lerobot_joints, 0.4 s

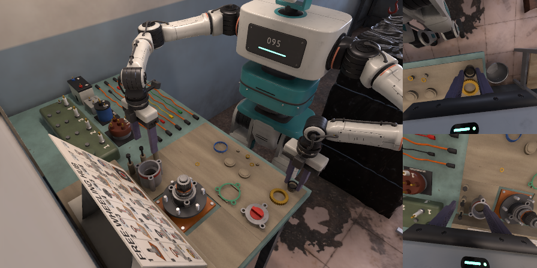R joints 83 37 -84 80 84 -91 46, 543 -220 943, 0 0 -100, 5 100 0, 85. L joints 74 65 -105 137 63 -76 71, 275 238 841, 0 0 -100, 10 100 0, 36. Torso joints 404. Base. Camera 919 358 1602, -56 -47 -68, -65 76 1
{"right_j1.pos": 83.4, "right_j2.pos": 36.7, "right_j3.pos": -84.5, "right_j4.pos": 79.9, "right_j5.pos": 84.5, "right_j6.pos": -90.5, "right_j7.pos": 46.0, "right_grip.pos": 66, "left_j1.pos": 74.0, "left_j2.pos": 65.3, "left_j3.pos": -104.9, "left_j4.pos": 137.2, "left_j5.pos": 63.4, "left_j6.pos": -75.5, "left_j7.pos": 70.5, "left_grip.pos": 28, "t1.pos": 403.9, "forward.pos": 0.0, "left.pos": 0.0, "turn_left.pos": 0.0}

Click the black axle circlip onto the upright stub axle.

{"right_j1.pos": 83.4, "right_j2.pos": 36.7, "right_j3.pos": -84.5, "right_j4.pos": 79.9, "right_j5.pos": 84.5, "right_j6.pos": -90.5, "right_j7.pos": 46.0, "right_grip.pos": 66, "left_j1.pos": 80.5, "left_j2.pos": 56.1, "left_j3.pos": -97.5, "left_j4.pos": 132.2, "left_j5.pos": 75.9, "left_j6.pos": -82.2, "left_j7.pos": 71.7, "left_grip.pos": 19, "t1.pos": 403.8, "forward.pos": 0.0, "left.pos": 0.0, "turn_left.pos": 0.0}
